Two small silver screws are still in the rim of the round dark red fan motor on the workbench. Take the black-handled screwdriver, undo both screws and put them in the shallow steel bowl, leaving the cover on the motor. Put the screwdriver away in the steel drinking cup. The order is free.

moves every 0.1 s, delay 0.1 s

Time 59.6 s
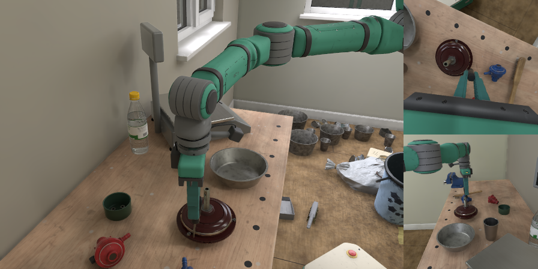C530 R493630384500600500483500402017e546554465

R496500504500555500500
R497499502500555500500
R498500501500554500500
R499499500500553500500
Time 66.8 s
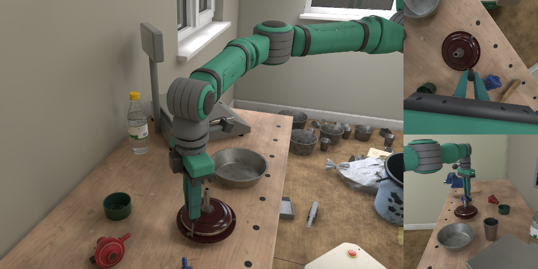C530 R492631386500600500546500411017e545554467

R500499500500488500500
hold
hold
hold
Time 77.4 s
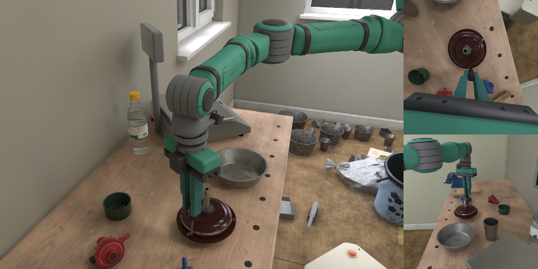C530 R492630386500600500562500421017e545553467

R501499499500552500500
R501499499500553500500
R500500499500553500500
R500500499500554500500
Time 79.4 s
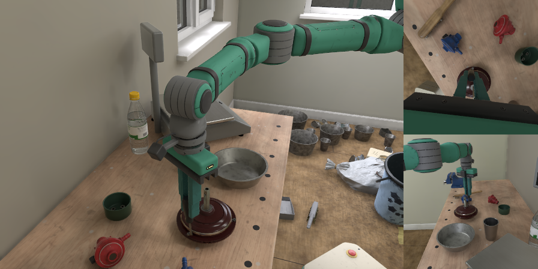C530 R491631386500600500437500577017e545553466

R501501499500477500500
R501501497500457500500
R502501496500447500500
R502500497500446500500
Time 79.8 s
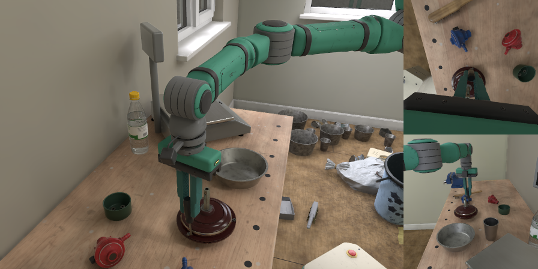C530 R491631386500600500410500545017e546554466

R501499500500446500500
R500499503500445500500
R499500505500445500500
R499500504500446500500
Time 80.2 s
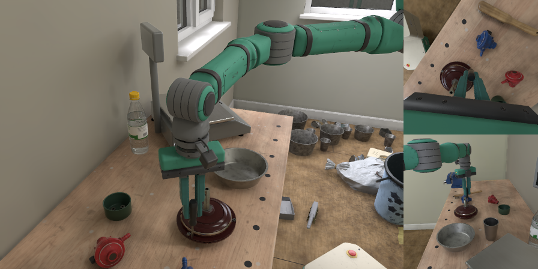C530 R492631384500600500403500475017e546554465

R500500503500446499500
R500499502500445499500
R501499501500445500500
R501499501500445500500
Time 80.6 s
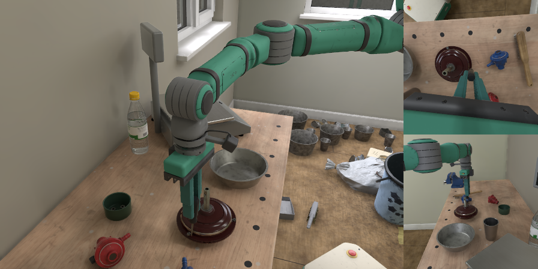C530 R491631386500600500459500409017e546554466

R500500501500445500500
R500500501500445500500
R500499501500445500500
R500499501500449500500
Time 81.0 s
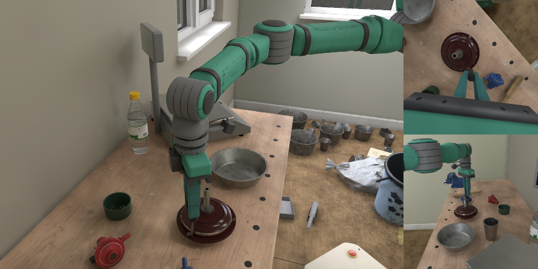C530 R492631386500600500538500408017e545554467

R500497500500471500500
R500495500500498500500
R500495499500525500500e500502500
R501498499500544500500
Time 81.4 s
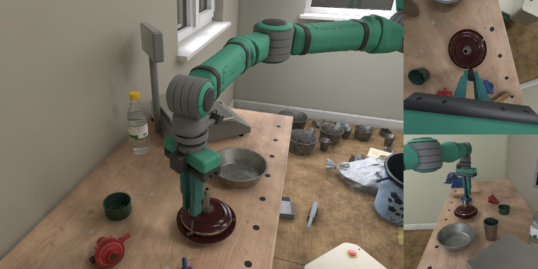C530 R492630387500600500562500422017e545553467

R501500499500552500500
R501500499500553500500
R500500498500554500500
R500499498500554500500
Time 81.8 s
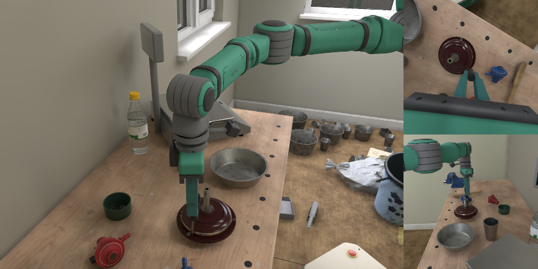C530 R492630386500600500501500400017e545554467

R500499499500553500500
R500499499500553500500
R499500499500554500500
R499500499500554501500
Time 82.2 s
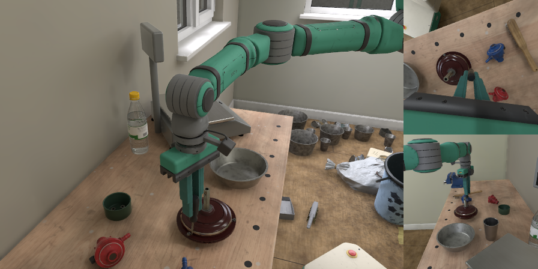C530 R492630385500600500423501436017e546554466

R499500499500554501500
R499499499500554500500
R498499499500554500500
R498499500500554500500
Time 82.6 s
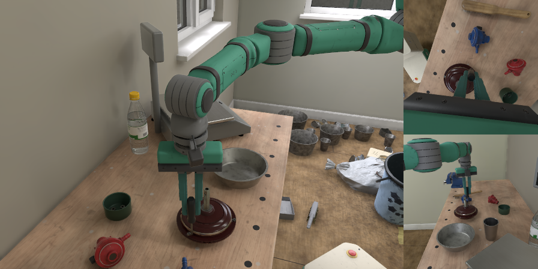C530 R491630385500600500401500510017e546553465

R498501501500554500500
R498502501500550500500
R499502501500531500500
R500501501500512500500
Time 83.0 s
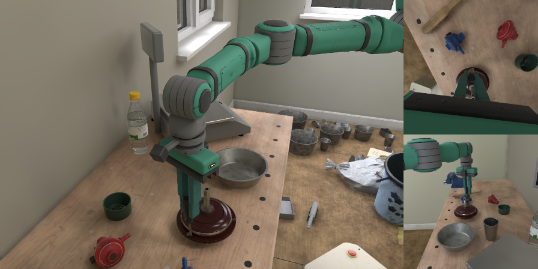C530 R490630385500600500433500574017e546553464

R501500502
R501500502
R501500502
R501500502500496500500
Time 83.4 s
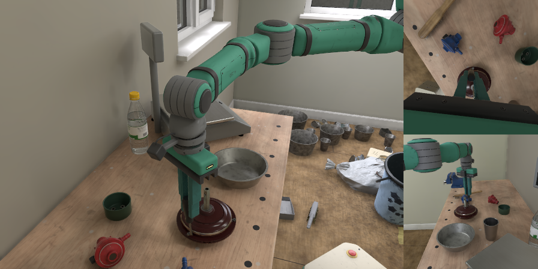C530 R490631386500600500437500577017e546553465

R501501500500477500500
R500501498500457500500
R501501497500448500500
R501500499500446500500
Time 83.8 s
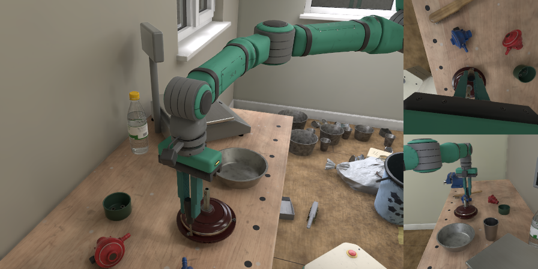C530 R491631385500600500411500545017e546554465

R501500500500446500500
R501499501500446500500
R501499501499445500500
R501499501499445500500
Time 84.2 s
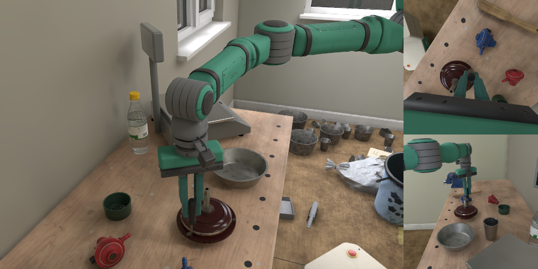C530 R491631385500600500403500477017e546554465

R501500501500445500500
R501500501500446500500
R501499501500446500500
R500499501500445500500
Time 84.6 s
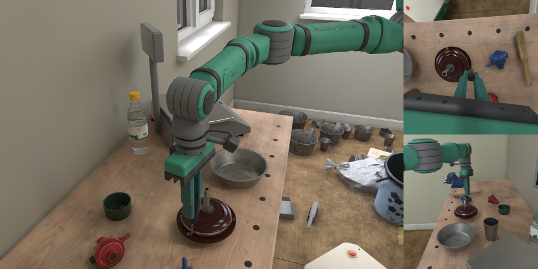C530 R492631386500600500450500414017e545554466

R500499501500445500500
R500500502500445500500
R500500502500445500500
R499500501500449500500
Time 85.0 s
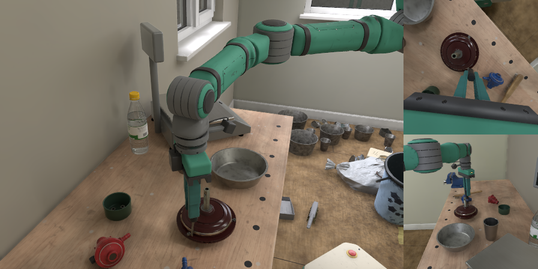C530 R492631386500600500528500404017e545554467

R500499501500468500500
hold
R500499500500498500500
hold
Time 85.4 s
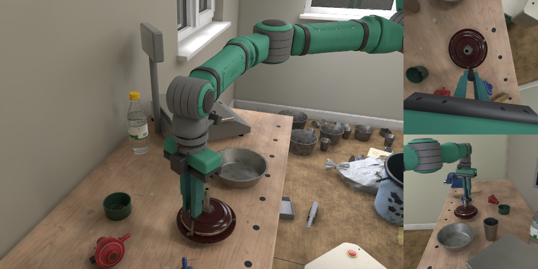C530 R492631387500600500569500428017e545554467

R500500500
hold
R500497500500503500500
R500494500500509500500
R500495500500526500500e500501499
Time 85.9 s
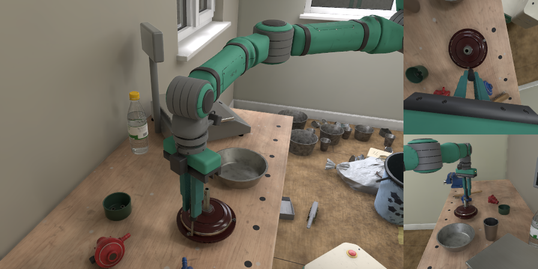C530 R492631386500600500569500427017e545553467

R501498500501543500500
R501500499501552500500
R500500498500553500500
R500500499500554500500
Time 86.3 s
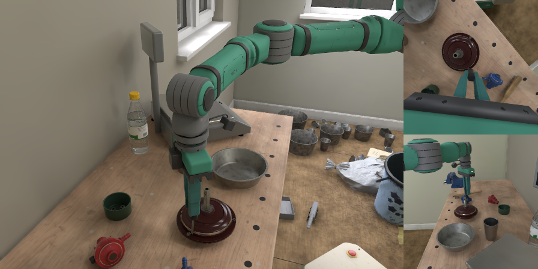C530 R492630386500600501521500402017e545553466

R500499499500554500500
R500499498500554501500
R500500498500553501500
R500500499500553500500
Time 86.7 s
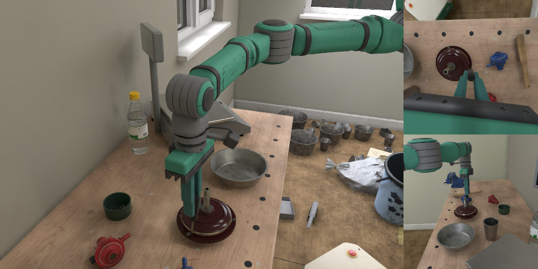C530 R492630386500600500445500417017e545553466

R499499499500554500500
R498499499500554500500
R499500499500554500500
R499500500500554500500
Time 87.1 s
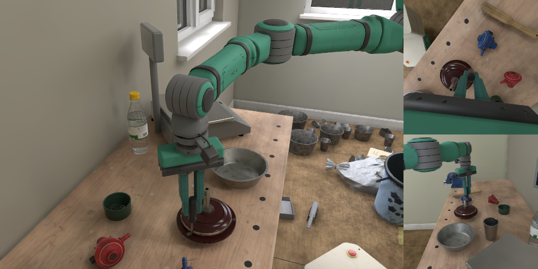C530 R491630385500600500402500480017e546553465

R498500500500554500500
R498500501500554500500
R498501501500550500500e500504500
R499501501500531501500
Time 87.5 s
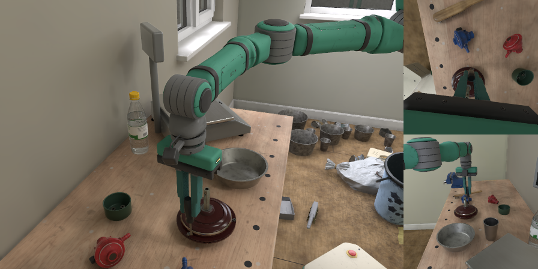C530 R491630385500600500412500548017e546553464

R500502501500512500500
R501500502
R501500502
R501500502
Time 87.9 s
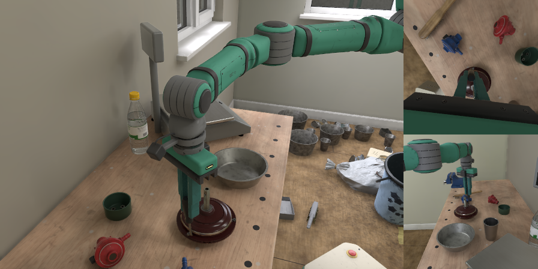C530 R491630385500600500437501577017e546554465

R501500501500496500500
R500501500500480500500
R500501498500461500500
R501501498500452500500
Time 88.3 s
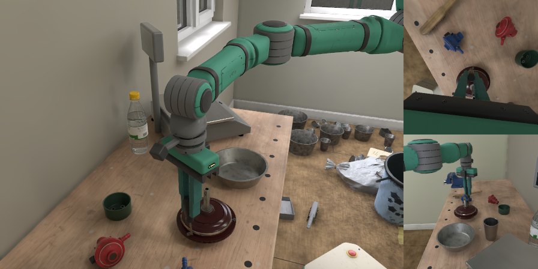C530 R491631386500600500428500569017e546554466

R501500499500451500500
R501500500500451500500
R501500500500453500500
R500500500500470500500
